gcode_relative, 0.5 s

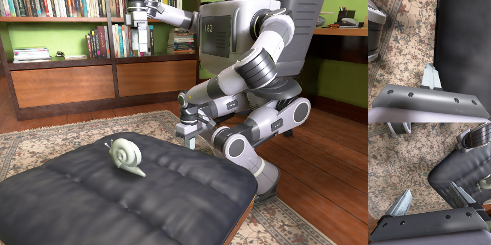R 450 -38 728, 0 0 -100, 0 100 0, 94. L 337 175 360, -2 -1 -100, 93 38 -2, 0. Camera 701 935 806, -38 -85 -36, -91 41 0

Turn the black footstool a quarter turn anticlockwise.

T2 G91 G1 X22.5 Y11.8 Z0.5 A0.0 B0.0 C0.0 S0.5
